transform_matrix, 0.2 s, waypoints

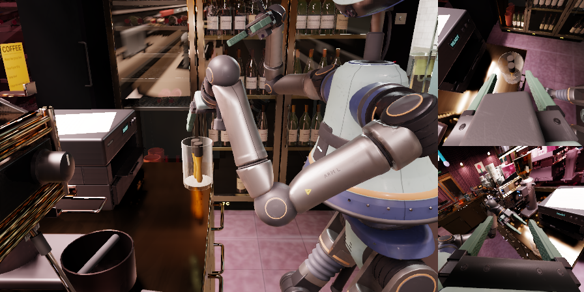R 337 -179 1330, 54 80 -25, 68 -60 -42, 80. L 448 -28 1111, 21 -68 -70, -96 -29 0, 65. Camera 419 807 1361, -1 -94 -35, -100 2 -1
right matrix: 0.490 0.682 0.543 0.337 -0.059 -0.596 0.801 -0.179 0.870 -0.424 -0.252 1.330; gripper: 0.080
left matrix: 0.203 -0.956 0.212 0.448 -0.667 -0.293 -0.685 -0.028 0.717 -0.003 -0.697 1.111; gripper: 0.065

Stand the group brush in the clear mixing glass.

right matrix: 0.490 0.681 0.544 0.337 -0.059 -0.596 0.801 -0.179 0.870 -0.425 -0.252 1.330
left matrix: 0.199 -0.957 0.210 0.442 -0.659 -0.289 -0.694 -0.007 0.725 -0.001 -0.689 1.120; gripper: 0.080
